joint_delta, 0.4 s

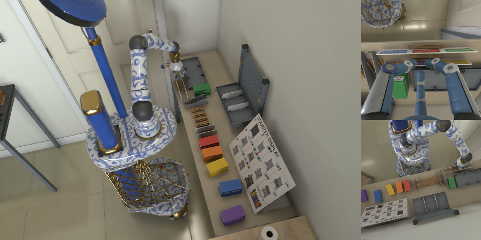R joints -79 45 -34 96 32 48 -22, 351 403 909, 1 0 -100, 60 80 1, 20, tips 0 -18 146, 16 9 147, -16 9 146. Torso joints 577. Base. Camera 56 -964 2217, 12 60 -79, 95 -29 -8

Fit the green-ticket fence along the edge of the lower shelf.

R501542528482520473497499t500501500i500500500m501500500 B500500500
